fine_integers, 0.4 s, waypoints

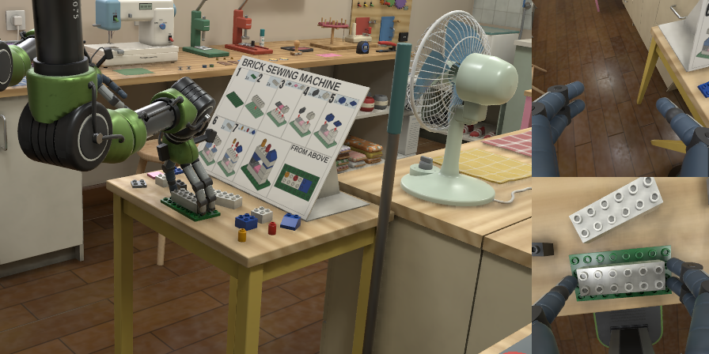R 455 0 807, 24 -1 -97, -1 -100 0, 103, tips 0 -60 145, 12 60 146, -12 61 144. L 538 421 906, 74 -14 -66, -29 -95 -13, 83, tips 0 51 145, 12 -49 147, -12 -49 147. Base. Camera -342 -1149 1323, 62 72 -32, 77 -64 6
45454,-15,80687,31138,-100,3769,10339,0,-5972,14455,1152,6034,14647,-1151,6119,14445,53763,42119,90581,28119,-5075,12989,8348,0,5127,14522,1151,-4931,14701,-1152,-4931,14701,0,0,0

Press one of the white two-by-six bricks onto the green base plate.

45607,-143,81287,31208,-98,3228,10251,0,-6021,14549,1152,5974,14640,-1152,5898,14688,53783,42175,90423,28128,-5084,12984,8369,0,5134,14516,1151,-4970,14699,-1151,-4970,14699,12,13,-1
